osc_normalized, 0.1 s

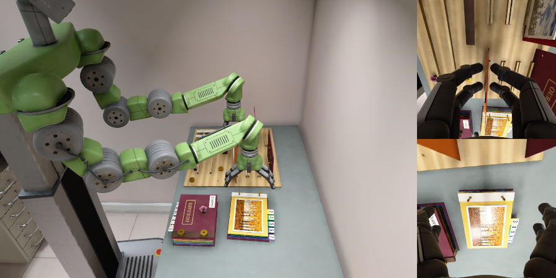R 607 -32 106, 1 0 -100, 98 -19 1, 126, tips 18 -88 137, 18 88 137, -18 88 137, -18 -88 138. L 585 243 144, 0 0 -100, 99 -13 0, 11, tips 19 14 147, 18 -14 147, -18 -14 147, -18 14 147. Base. Camera 465 -847 904, 0 82 -57, 100 -5 -7

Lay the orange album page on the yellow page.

[0.002, -0.009, 0.026, 0.029, -0.050, 0.033, -1.00, 0.000, 0.000, 0.000, 0.000, 0.000, 0.000, 0.000, 0.000, 0.000, 0.000, 0.000, 0.000, 0.000, 0.000, 0.000, 0.000, 0.000, 0.000, 0.97, 0.000, -0.009, 0.000, 0.000, 0.009, 0.000, 0.000, 0.006, 0.000, 0.000, 0.000, 0.000, 0.000, 0.000, 0.000]
